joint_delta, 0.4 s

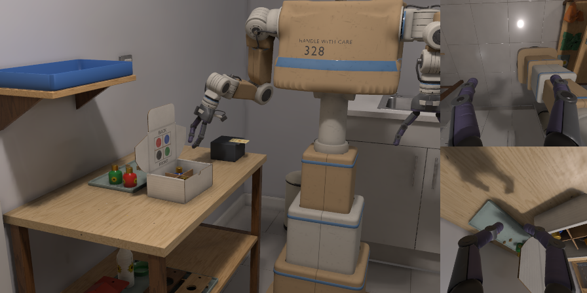R joints -29 4 28 135 -11 -93 -52, 191 -477 121, 15 -38 -91, 75 64 -14, 36, tips 0 -26 146, 0 26 147. L joints 93 52 -100 133 -83 -4 -99, 278 300 217, 0 0 -100, 0 -100 0, 126, tips 0 75 146, 0 -74 147. Torso joints 650. Base. Camera 1704 235 574, -89 -36 -27, -37 93 0

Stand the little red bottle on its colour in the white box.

R494509606455509586348500t500499500i500500500 L500500500498500500498500 B500500500
